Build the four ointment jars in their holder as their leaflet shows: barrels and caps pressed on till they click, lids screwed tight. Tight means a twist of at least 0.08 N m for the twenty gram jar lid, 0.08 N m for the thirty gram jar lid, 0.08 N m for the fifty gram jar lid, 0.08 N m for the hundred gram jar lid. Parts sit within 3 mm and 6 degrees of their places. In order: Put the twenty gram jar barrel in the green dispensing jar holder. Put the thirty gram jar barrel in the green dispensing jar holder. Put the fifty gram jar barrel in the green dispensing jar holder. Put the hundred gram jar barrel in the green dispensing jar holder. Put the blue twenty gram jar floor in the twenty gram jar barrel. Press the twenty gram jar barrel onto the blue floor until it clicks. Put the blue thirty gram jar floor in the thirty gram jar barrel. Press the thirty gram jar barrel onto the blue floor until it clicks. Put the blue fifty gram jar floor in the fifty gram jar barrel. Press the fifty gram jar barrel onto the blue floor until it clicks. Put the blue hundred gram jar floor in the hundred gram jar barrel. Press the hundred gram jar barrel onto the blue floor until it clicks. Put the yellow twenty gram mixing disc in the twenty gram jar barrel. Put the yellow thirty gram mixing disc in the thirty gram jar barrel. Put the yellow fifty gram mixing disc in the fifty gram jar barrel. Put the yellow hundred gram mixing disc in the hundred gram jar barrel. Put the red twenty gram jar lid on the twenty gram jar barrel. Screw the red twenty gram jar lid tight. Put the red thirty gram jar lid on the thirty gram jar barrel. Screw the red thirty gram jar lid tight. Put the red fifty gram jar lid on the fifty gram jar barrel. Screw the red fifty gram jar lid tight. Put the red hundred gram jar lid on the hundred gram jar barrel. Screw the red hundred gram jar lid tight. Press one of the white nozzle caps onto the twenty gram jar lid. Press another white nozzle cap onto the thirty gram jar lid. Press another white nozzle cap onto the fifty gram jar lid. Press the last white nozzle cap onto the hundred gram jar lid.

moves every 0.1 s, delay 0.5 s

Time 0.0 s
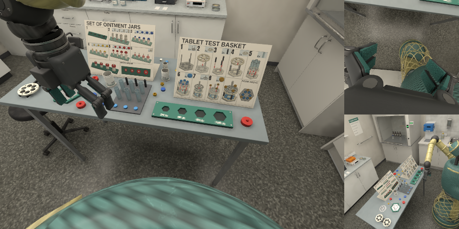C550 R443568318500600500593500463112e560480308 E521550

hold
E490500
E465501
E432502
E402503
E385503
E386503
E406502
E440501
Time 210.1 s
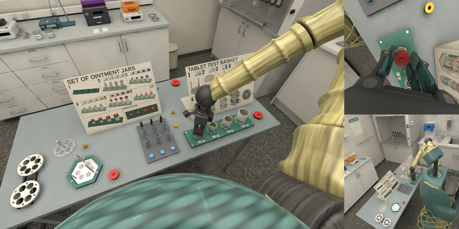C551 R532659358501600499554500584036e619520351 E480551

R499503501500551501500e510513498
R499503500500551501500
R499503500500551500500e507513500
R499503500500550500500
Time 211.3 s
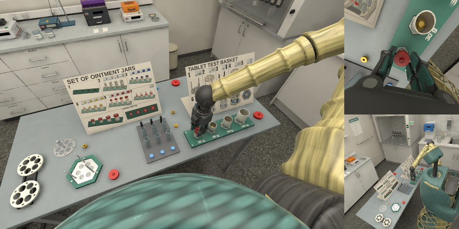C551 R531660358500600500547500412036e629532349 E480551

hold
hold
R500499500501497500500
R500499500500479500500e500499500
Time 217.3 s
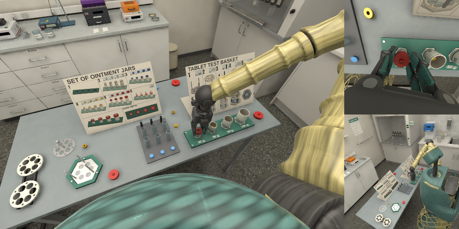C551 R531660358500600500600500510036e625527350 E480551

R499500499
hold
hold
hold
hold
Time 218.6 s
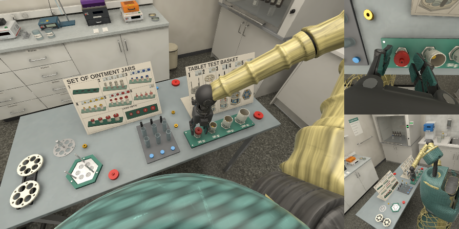C551 R531658358500600500600500508054e625526349 E480551

R458487490500483500500e456482519
R455490489500482500503e452486521
R454494488500482500500e450491522
R454497488500481501500
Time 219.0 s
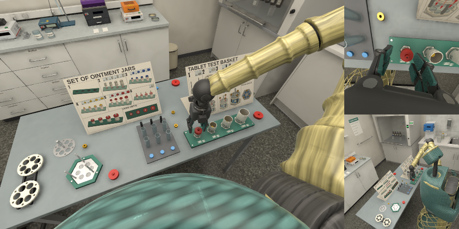C551 R525650356500600500599500517054e619520351 E480551

R456499488499481501500
R457500486499482501500e452497515
R458500484500482501500e454500513
R460500483500481501503e455501511
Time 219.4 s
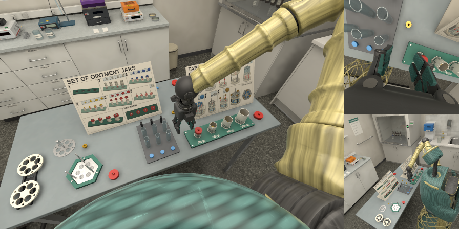C551 R506644352501600500591499542057e598513360 E480551

R462500481500481500500e455501509
R463500478500482500500e455501507
R463501477500482501500e456502505
R464502475500482501500e455502503
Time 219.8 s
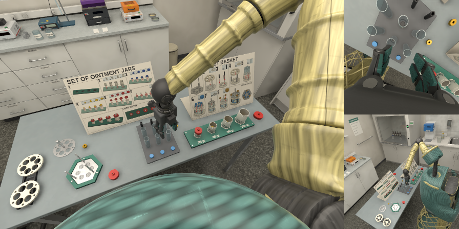C551 R484644345501600500573500568057e575511367 E480551

R465503473499481501500e455504502
R465504472499481501500e454506500
R465507471500482500500e452509500
R465509470500482500500e450511498
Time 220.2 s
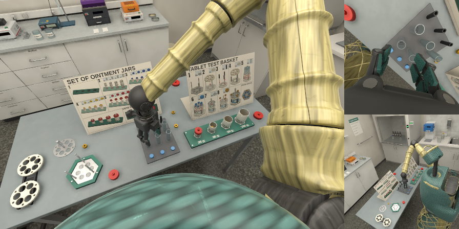C551 R468644336501600500551499586060e555511370 E480551

R465512469500482501500e450513497
R466515471500483501500e451515495
R470520474499484501500e455518495
R475522479500487501500e461520496
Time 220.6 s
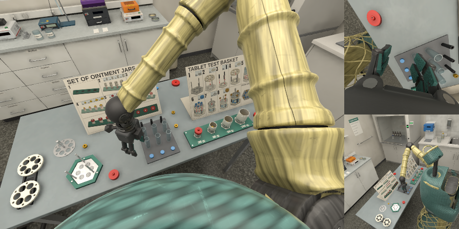C551 R452646324501600500524500597060e533513370 E480551

R483521485500491501500
R490518492500494501500
R496513496500497500500
R499507499500499500500
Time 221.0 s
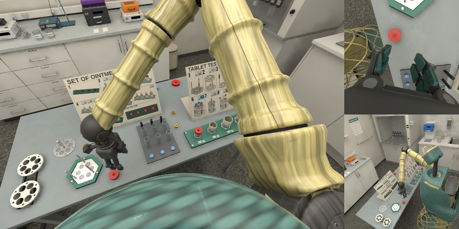C551 R439652312501600500501500600060e511520369 E480551

R500503500
hold
hold
hold
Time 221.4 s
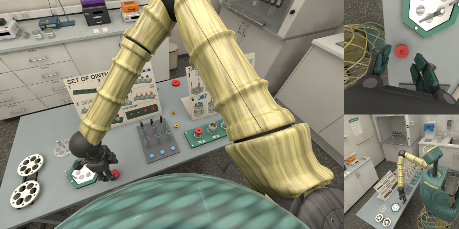C551 R432661306501600500488500599060e501526367 E480551

hold
R500505500
R500511501
R500516501e496513503
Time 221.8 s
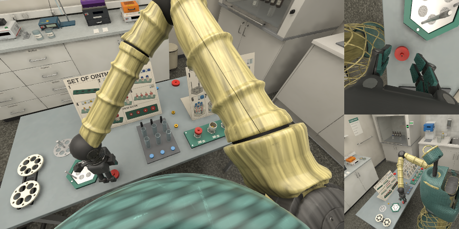C551 R432662306500600500487500599060e500527368 E480551

R500519500e496516504
R501516500
R501511500
hold
hold
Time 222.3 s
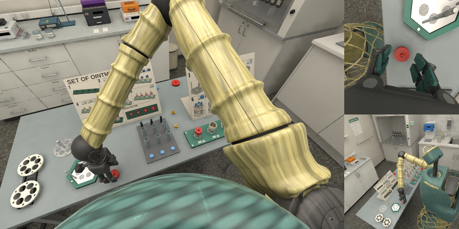C551 R432665307500600500487500599060e499530368 E480551

hold
R500500500500500500460
R500500500500500500460
R500500500500500500460
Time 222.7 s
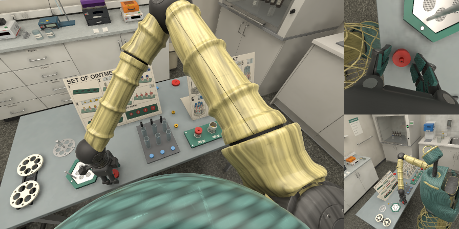C551 R432671307501600500487500599060e497534369 E480551

R500500500500500500460
R500500500500500500490
R500500500500500500490
R500500500500500500490
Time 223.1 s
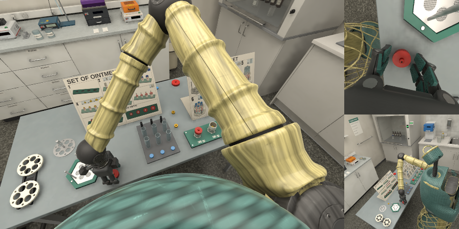C551 R432671307500600500487500599050e497533369 E480551

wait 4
R500497500
R500494500500499500500
R503488501500498500500
R507482503500497500500
R515476506500495500500e525480504
R523473510500494500500e534479505
